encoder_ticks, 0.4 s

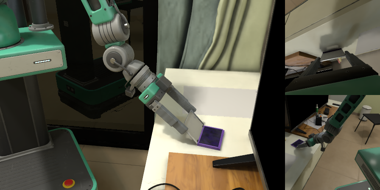R joints -49 52 -1 113 6 -35 8, 485 441 51, 58 53 -62, -68 74 0, 96. Torso joints 403. Camera 1062 22 500, -80 39 -47, 44 90 -1
1490,2640,2033,3332,2118,1651,2133,96,403

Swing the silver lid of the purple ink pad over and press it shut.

1509,2634,1964,3219,2078,2056,2094,91,403
